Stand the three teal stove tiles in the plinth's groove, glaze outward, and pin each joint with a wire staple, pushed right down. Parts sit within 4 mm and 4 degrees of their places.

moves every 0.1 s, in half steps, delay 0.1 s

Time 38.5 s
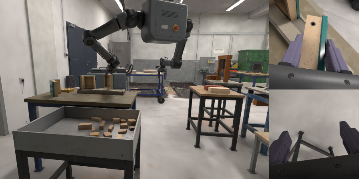C511 R582554707496600501441497581094e598507618 L429538653452562562580500560044e414461548

L472496534502464500500
L472496534502464500500
L472498532500464500500
L474498534502462500500
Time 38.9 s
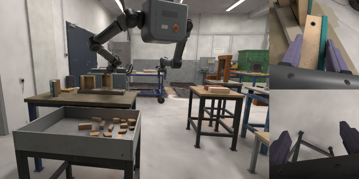C511 R582554707496600501441497581094e598507618 L423538660438562548562501579044e420471557

L476496533502462500500
L476496533500464500500
L476498531500464500500
L475496529502466500500
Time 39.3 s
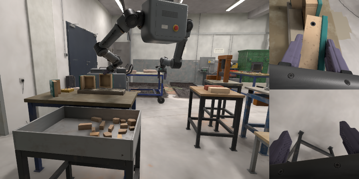C511 R582554707496600501441497581094e598507618 L418538667427562528537501593044e430479569

L477496527502472500500
L474502522502480500500
L472508514500488500500
L471510508
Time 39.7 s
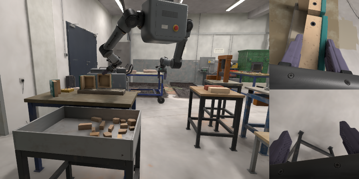C511 R582554707496600501441497581094e598507618 L412539673423562511514500599044e439481580

L475510505
L484504503
hold
hold
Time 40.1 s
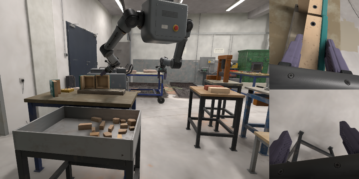C511 R582554707496600501441497581094e598507618 L407542673422562510513501599044e440481582

hold
hold
L498496500502500502500
L498498500
L494502501500500502500
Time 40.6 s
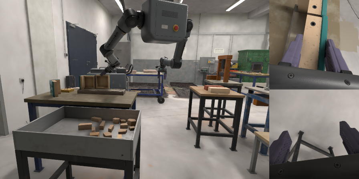C511 R582554707496600501441497581094e598507618 L407542673422562511513500599044e440481582

L492504502
L494504501
L496506501
L498508500
